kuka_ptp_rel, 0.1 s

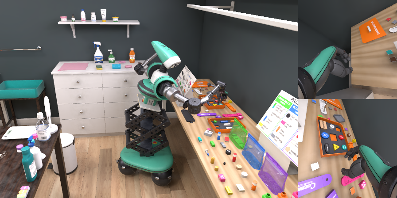R joints 88 59 -59 102 92 -70 -13, 575 -189 103, 1 0 -100, 61 79 0, 37, tips 15 21 124, 24 73 126, 6 73 125, -10 40 64, -21 39 59. L joints 129 128 -73 119 87 -91 11, 299 564 206, 1 0 -100, -92 -39 -1, 22, tips 15 -29 125, 24 -65 126, 7 -66 125, -10 -40 66, -21 -39 59. Torso joints 128. Base. Camera -271 -1919 953, 12 90 -42, 99 -12 2

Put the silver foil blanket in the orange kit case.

R: PTP_REL {A1 -1.54, A2 6.12, A3 0.85, A4 4.54, A5 -1.42, A6 1.76, A7 6.08}
R: GRIP(37.1)
R: SET_little({little_x -0.5, little_y 0.5, little_z 1.0})
L: PTP_REL {A1 -0.01, A2 -0.05, A3 0.02, A4 -0.01, A5 -0.01, A6 -0.01, A7 0.04}
L: GRIP(22.3)
